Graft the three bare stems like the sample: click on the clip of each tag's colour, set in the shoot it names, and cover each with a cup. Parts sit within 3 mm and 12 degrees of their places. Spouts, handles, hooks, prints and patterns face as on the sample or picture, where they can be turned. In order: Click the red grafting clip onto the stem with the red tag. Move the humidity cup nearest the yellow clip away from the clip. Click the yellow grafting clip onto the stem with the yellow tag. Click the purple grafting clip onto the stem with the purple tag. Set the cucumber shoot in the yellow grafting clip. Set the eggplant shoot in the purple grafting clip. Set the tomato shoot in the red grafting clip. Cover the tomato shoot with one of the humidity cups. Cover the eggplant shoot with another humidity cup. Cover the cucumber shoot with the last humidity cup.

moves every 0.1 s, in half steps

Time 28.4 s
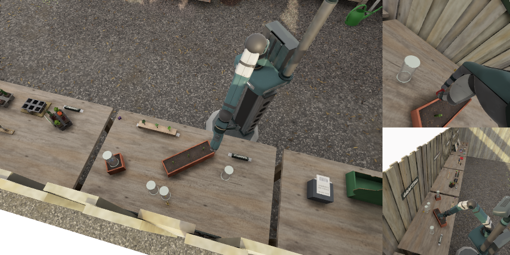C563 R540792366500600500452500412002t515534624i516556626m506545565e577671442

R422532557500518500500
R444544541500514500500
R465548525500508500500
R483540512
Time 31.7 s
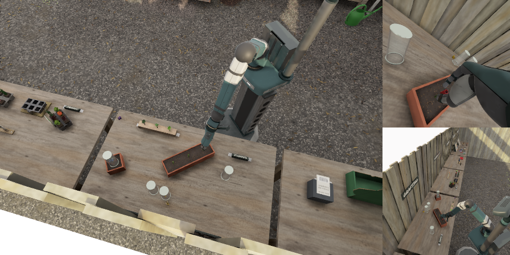C563 R532810375500600500445500417011t515528624i516566626m506542571e569680438

R491518500500502500500
R480508504m500501502
R478502509500504500500
R479500514500504500500m500501502
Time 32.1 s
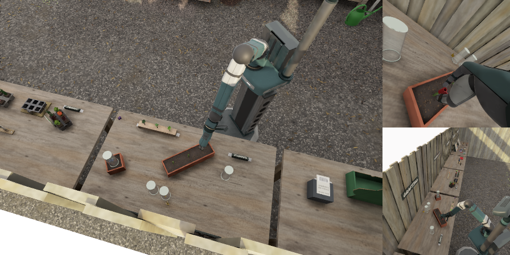C563 R528812376500600500443500418011t515528624i516566626m506543573e567682438

R486500520500504500500
R491498522500504500500
R495500518
R499500511500502500500
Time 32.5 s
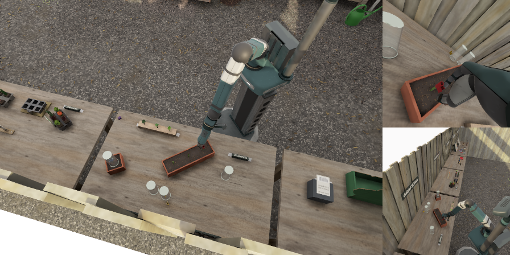C563 R527812380500600500441500419012t515528624i516565626m506544574e565682439

R500500504
R499494502
R500486500
R500478496
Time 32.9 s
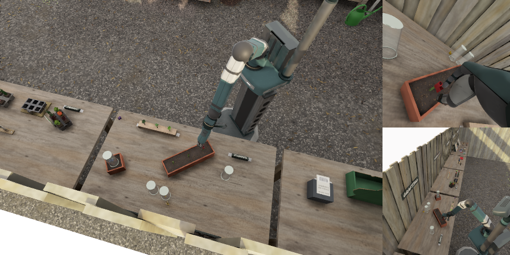C563 R527810380500600500441500419012t515528624i516565626m506544574e566681440

R498476490
R497478483500498500500
R497486470500496500500
R496494455500496500500
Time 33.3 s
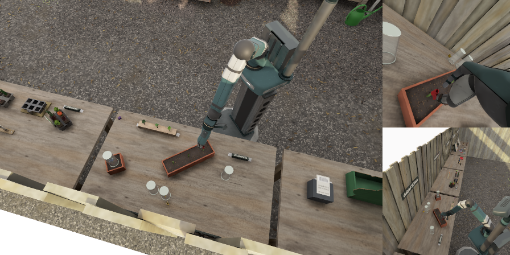C563 R526806375500600500442500418012t515528624i516565626m506544574e567679440

R496502464
R498502481500498500500
hold
hold
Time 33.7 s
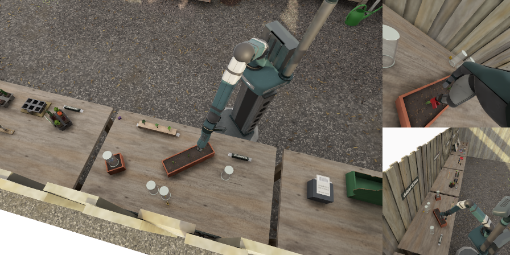C563 R526806372500600500443500418012t515528624i516565626m506544574e567681438

hold
hold
R505500507t500505500i500493500
R509500513
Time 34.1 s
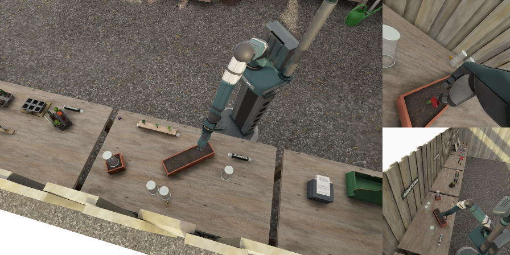C563 R526806372500600500443500418008t515530624i515562626m506544574e567681439

R512500517t500505500i501493499
R510500516t500504500i501493499
R507500513t500504500i501494500
R504502509t500504500
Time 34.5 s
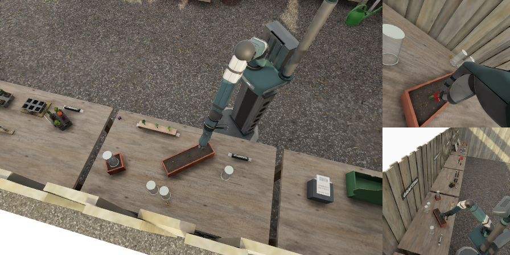C563 R528806375500600500443500418000t515536624i517554626m506544574e568679440

R503506504t499504500i500496500
R500508500t500505500
R500510500t500505500
R500512500
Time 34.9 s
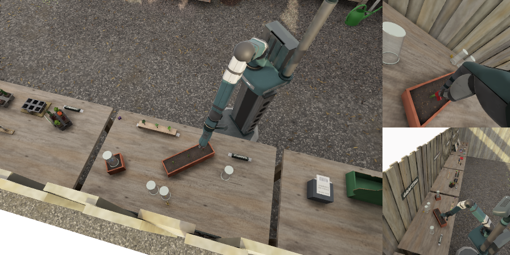C563 R529808375500600500443500418000t515540625i516552626m506544574e568680439

R500514500t501510496i502489496m500500499
R500518500t503523490i505475489m500500497
Rt505535481i508464479
Rt505536480i508464477m500500497
